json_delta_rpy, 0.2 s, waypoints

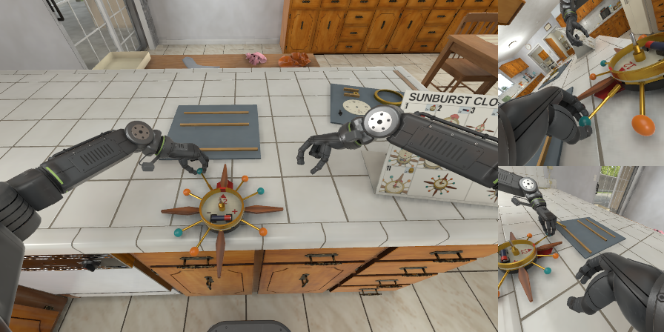R 500 -165 118, -35 36 -87, 83 54 -11, 31, tips 13 17 104, 19 61 105, 5 61 105, -8 34 55, -18 33 50. L 559 152 33, -3 -23 -97, -28 94 -21, 15, tips 13 -26 104, 20 -52 105, 5 -54 105, -8 -34 49, -17 -32 46. Base. Head -1 49. Camera 132 -1 544, 65 -1 -76, -1 -100 0

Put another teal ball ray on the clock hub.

{"right": {"position": {"x": 0.2, "y": 0.1, "z": -0.1}, "thumb": {"thumb_x": -0.4, "thumb_y": -0.6, "thumb_z": 0.0}, "index": {"index_x": 0.0, "index_y": -0.3, "index_z": -0.1}, "middle": {"middle_x": 0.0, "middle_y": -0.6, "middle_z": -0.1}, "ring": {"ring_x": 0.0, "ring_y": -0.1, "ring_z": 0.0}, "little": {"little_x": 0.5, "little_y": 0.2, "little_z": -0.7}}, "left": {"position": {"x": -4.8, "y": -2.0, "z": 0.2}, "rotation": {"roll": 0.0, "pitch": 0.0, "yaw": -0.3}, "grip": 0.00, "thumb": {"thumb_x": 0.8, "thumb_y": -12.2, "thumb_z": -3.9}, "index": {"index_x": -1.1, "index_y": 5.6, "index_z": -1.7}, "middle": {"middle_x": 0.0, "middle_y": 7.8, "middle_z": -3.1}, "ring": {"ring_x": -0.1, "ring_y": -0.2, "ring_z": -0.5}, "little": {"little_x": 0.4, "little_y": 0.1, "little_z": 0.2}}}
